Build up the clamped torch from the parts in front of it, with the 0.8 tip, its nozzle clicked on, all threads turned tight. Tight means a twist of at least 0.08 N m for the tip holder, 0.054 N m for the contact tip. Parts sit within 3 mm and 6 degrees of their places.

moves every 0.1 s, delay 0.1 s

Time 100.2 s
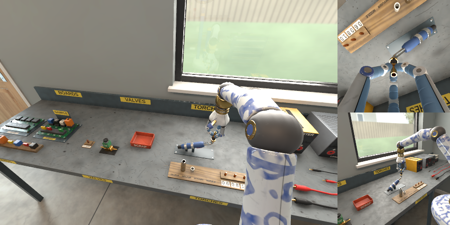C538 R562634379499600500488500599007t500488646i510506645m490505645e553553301

R500503500500554499500t500515492i484491489m516491489
R500503500500553500500t500515491i483490488m517491488
R500503500499553500500t500516491i482490488m518490488
R500503500499553500500t500517490i481489487m519490487
R500503500499553499500
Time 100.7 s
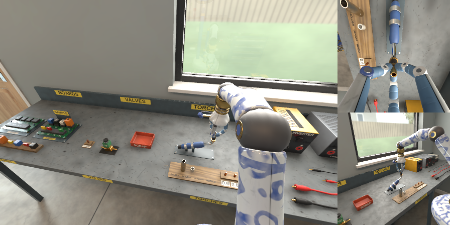C538 R562634379499600500576500564007t500488646i510505645m490505645e548553301

R500503500500553499500
R500503500500553500500
R500503500500551500500
R500503500499540500500
R500503500499528500500
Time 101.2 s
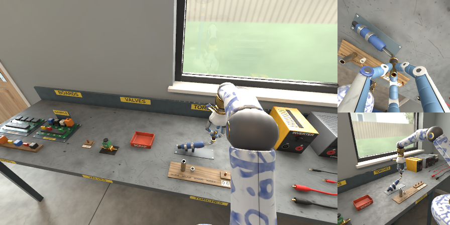C538 R562634379500600500597500476006t500488646i510506645m490505645e543554302

R500503500500523500500
R500503500500521500500
R500503500500521500500
R500503500500521500500
R500503500500522500500
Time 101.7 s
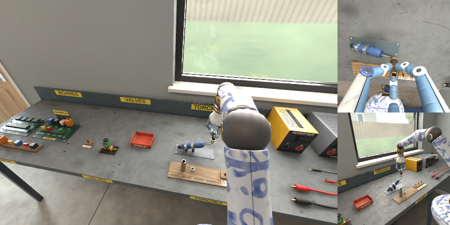C538 R562634379500600500579500438006t500488646i510505645m490505645e541554303

R500503500500521500500
R500503500500521500500
R500503500500521500500
R500503500500522500500
R501503500500520500500i480489486m519488486
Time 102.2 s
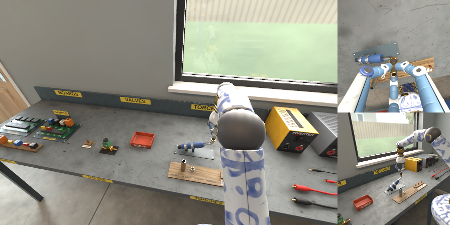C538 R562634379500600500549500413007t500488646i511505645m491506645e538555303

R500503500500513500500
hold
hold
R500500500500500500500
hold
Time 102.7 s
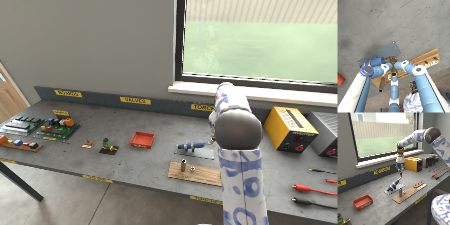C538 R562634378500600500536500407008t500488646i512503645m491507645e538555303

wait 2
Rt500515492i481492488m516489488
Rt500506497i492496496m507495496
Rt500499500i501500500m499500500
Ri501501500m499501500
Rt500498500i502501500m498501500
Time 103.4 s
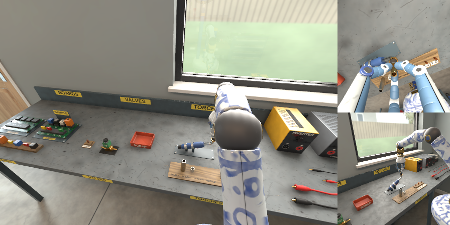C538 R562634378500600500536500407011t500487646i514504646m490508645e538555303

Rt500498500m498501500
Rt500496500i503502500m496502500
Rt500496500
Ri502501500m498501500
Rt500498500i501502500m498500500
Rt500497501i502503501m497500501
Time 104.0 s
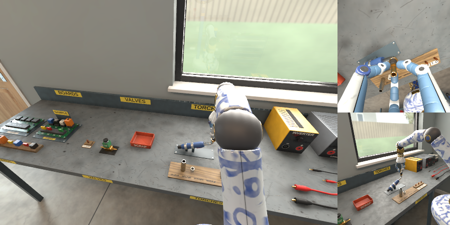C538 R562634378500600500536500407019t500482646i516507645m486510645e538555303

R500497500500497500500t500494501i505505501m493502501
R501493500500493501500i504505501
R501485501500486501500t500496500m495502501
R501477501500479500500
R500468500500476500500i501501500
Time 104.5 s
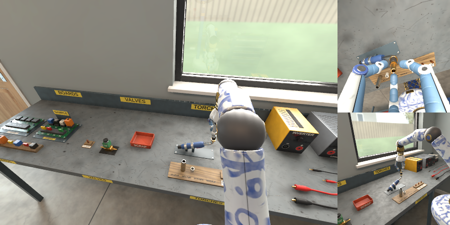C538 R562628379500600500554500416032t500476647i520512647m480512647e539554302

R500462500500475500500
R497457498500475500500
R493454494499475501500
R484467484499475501500
R474486476500475500500
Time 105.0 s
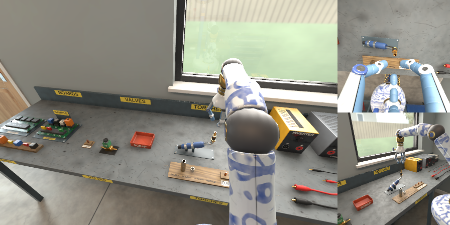C538 R558607375500600500586500449033t500476646i521512647m479512647e541550296

R471509472500474500500
R474528475499474500500
R479540480499475501500
R482543482500475501500
R483545483500475500500
